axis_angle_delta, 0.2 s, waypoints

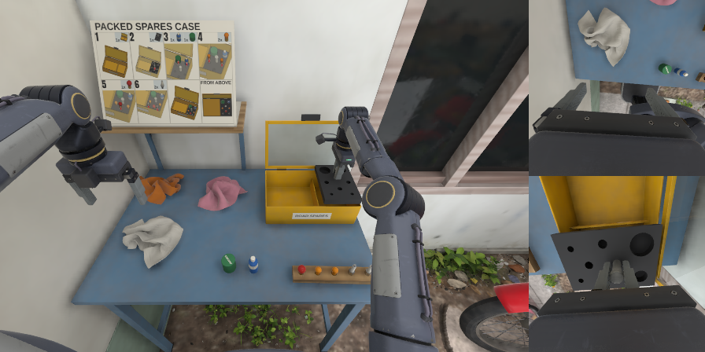R 683 -269 156, 0 0 -100, 100 1 0, 21. L 411 344 313, 0 0 -100, 1 -100 0, 110. Base. Head 0 41. Camera 58 0 696, 75 0 -66, 0 -100 0

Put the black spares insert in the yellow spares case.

right position: 0.0 0.0 -0.9; gripper: 0.0
left position: 0.0 0.0 0.0
base: 0.0 0.0 0.0
